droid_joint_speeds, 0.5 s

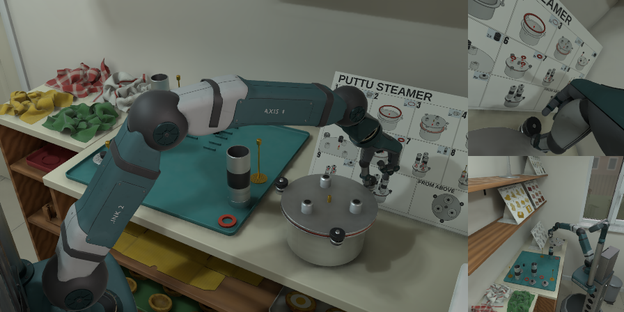R joints 4 27 77 40 0, 710 -36 138, -1 0 -100, 100 -8 -1, 21, tips 11 21 124, 15 71 125, 6 43 74. Torso joints 474. Base. Camera 61 -690 781, 35 75 -56, 90 -43 -2

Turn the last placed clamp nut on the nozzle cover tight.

[-0.08, -0.01, 0.01, 0.00, 0.01, 0.83, 0.006, 0.005, -0.002, 0.000, 0.000, 0.000, 0.000, 0.000, 0.000, 0.000, 0.000, 0.000, 0.002]
